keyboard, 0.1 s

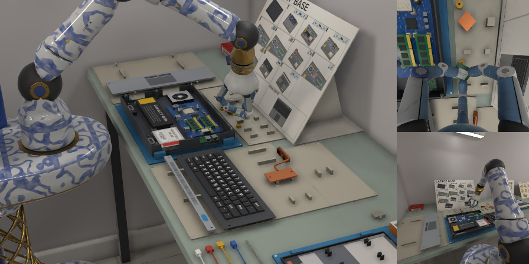R 90 789 1627, -3 96 27, 98 8 -19, 21, tips 0 -18 133, 16 9 133, -16 9 132. Base. Camera 832, -1 46 89, 100 3 0

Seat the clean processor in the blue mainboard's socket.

> a9 w5 k1 e4 j1 x15
